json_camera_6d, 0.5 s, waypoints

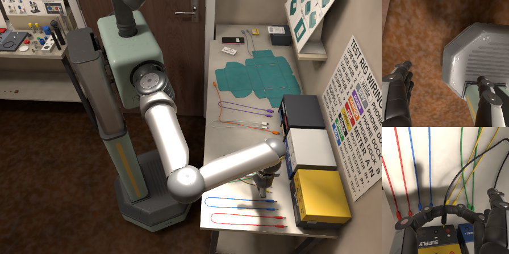R 266 228 1078, 7 51 86, -6 -86 51, 0, tips 0 -10 129, 23 86 141, 0 5 131, -23 86 141. L -253 -6 1819, 2 61 79, 36 73 -58, 126, tips 0 76 145, 23 -74 147, 0 -74 147, -23 -74 147. Base. Camera 1891, -2 -62 -79
{"right": {"position": [0.266, 0.228, 1.078], "rotation": [-0.996, 0.087, 0.031, -0.059, -0.858, 0.510], "gripper": 0.000, "thumb": [0.000, -0.010, 0.129], "index": [0.023, 0.086, 0.141], "middle": [0.000, 0.005, 0.131], "ring": [-0.023, 0.086, 0.141]}, "left": {"position": [-0.253, -0.006, 1.819], "rotation": [0.932, -0.297, 0.208, 0.363, 0.731, -0.578], "gripper": 0.126, "thumb": [0.000, 0.076, 0.145], "index": [0.023, -0.074, 0.147], "middle": [0.000, -0.074, 0.147], "ring": [-0.023, -0.074, 0.147]}, "base": [0.000, 0.000, 0.000]}

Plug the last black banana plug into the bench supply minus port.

{"right": {"position": [0.322, 0.272, 1.099], "rotation": [-0.997, 0.059, 0.052, -0.025, -0.860, 0.509], "gripper": 0.000, "thumb": [0.000, -0.007, 0.127], "index": [0.023, 0.085, 0.142], "middle": [0.000, -0.001, 0.128], "ring": [-0.023, 0.085, 0.141]}, "left": {"position": [-0.252, -0.006, 1.819], "rotation": [0.932, -0.297, 0.209, 0.363, 0.730, -0.579], "gripper": 0.126, "thumb": [0.000, 0.076, 0.145], "index": [0.023, -0.074, 0.147], "middle": [0.000, -0.074, 0.147], "ring": [-0.023, -0.074, 0.147]}, "base": [0.000, 0.000, 0.000]}
